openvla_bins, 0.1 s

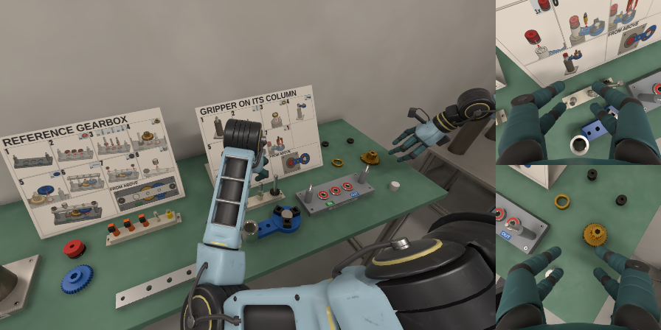R 508 -50 765, -37 48 79, 57 -55 60, 46, tips 19 -32 131, 19 31 131, -19 31 131, -19 -31 131. L 2 21 654, 5 34 94, 100 -1 -5, 37, tips 19 26 132, 19 -27 131, -19 -26 131, -19 26 131. Base. Camera 588, -3 -75 -66

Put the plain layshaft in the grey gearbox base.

128 128 128 128 128 128 106 128 128 128 128 128 128 128 128 128 128 128 128 127 129 129 128 126 126 84 128 128 128 128 128 128 128 128 128 128 128 128 128 128 128
